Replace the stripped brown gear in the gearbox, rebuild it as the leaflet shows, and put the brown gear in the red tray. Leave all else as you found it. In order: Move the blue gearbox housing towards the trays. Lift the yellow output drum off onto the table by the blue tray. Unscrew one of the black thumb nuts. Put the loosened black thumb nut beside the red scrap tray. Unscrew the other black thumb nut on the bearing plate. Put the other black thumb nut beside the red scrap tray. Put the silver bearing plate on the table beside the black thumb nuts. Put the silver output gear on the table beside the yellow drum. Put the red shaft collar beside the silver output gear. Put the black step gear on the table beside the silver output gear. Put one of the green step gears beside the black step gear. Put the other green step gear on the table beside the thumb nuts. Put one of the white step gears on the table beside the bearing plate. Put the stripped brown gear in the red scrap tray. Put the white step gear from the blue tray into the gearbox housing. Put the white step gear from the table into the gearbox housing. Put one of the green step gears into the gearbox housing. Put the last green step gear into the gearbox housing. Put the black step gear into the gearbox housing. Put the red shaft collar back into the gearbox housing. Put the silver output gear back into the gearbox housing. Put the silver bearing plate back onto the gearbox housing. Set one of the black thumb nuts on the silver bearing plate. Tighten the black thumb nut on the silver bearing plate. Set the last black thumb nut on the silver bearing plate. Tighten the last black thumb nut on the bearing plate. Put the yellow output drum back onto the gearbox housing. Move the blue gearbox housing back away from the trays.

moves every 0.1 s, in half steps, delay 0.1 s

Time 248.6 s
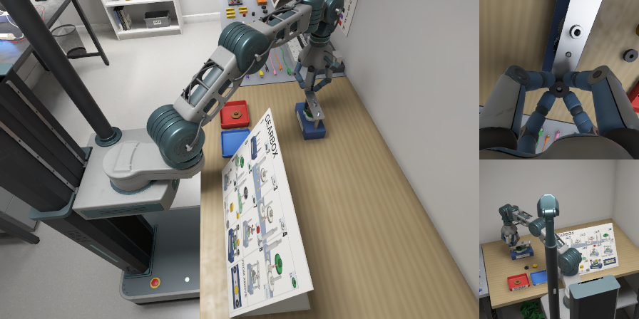C553 R553644438500600500413500550024t500479657i521500657m500522657r478500657e497581394

R500498500500612500500i481500491r518500491
R500498500500612500500
R500498500500612500500
R500498500500612500500
R500498500500612500500
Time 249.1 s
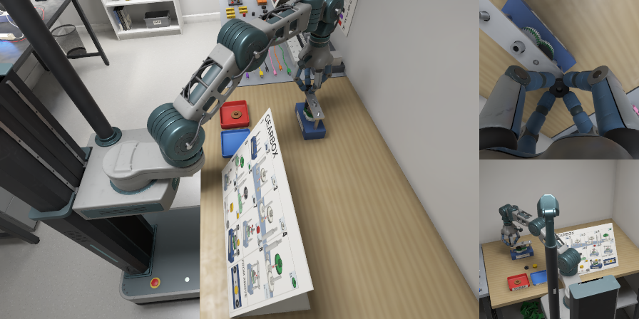C553 R553644438500600500488500599024t500479657i521500657m500522657r479500657e496580394

R500498500500612500500
R500498500500612500500
R500498500500612500500
R500498500500612500500
R500498500500612500500
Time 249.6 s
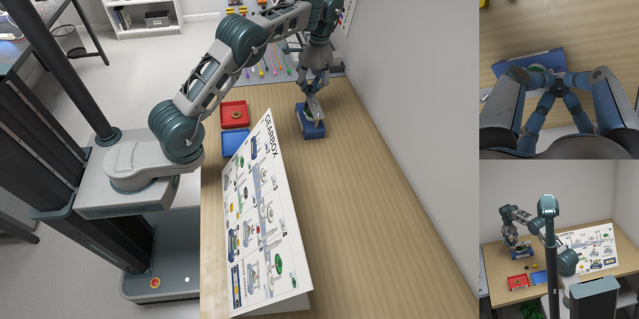C553 R553644438500600500584500554024t500479657i521500657m500522657r479500657e495577395

R500498500500612500500
R500498500500610500500
R500498500500610500500
R500498500500612500500
R500498500500612498500
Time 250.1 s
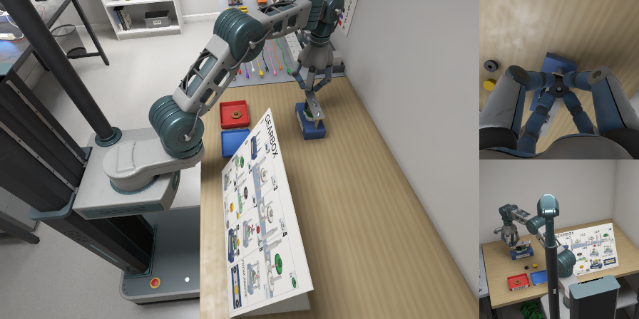C553 R553644438499600500590500456024t500479657i521500657m500522657r479500657e494575397

R500498500500612498500
R500498500500612500500
R500498500500612500500
R500498500500612500500
R500498500500612500500e498498502
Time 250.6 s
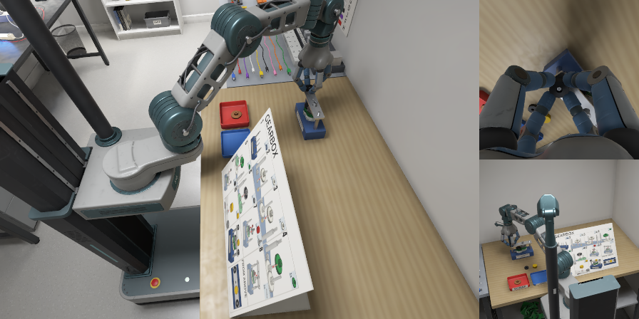C553 R553644438500600500509500400024t500479657i521500657m500522657r479500657e493573399

R500498500500604500500t500508497i486500494m500487494r514500494
R500498500500566500500t500503499i495500498m500495498r505500498
R500498500500526500500t500499500i501500500m500501500r499500500
Rt500497500i503500500m500503500r497500500
Rt500496500i504500500m500504500r496500500
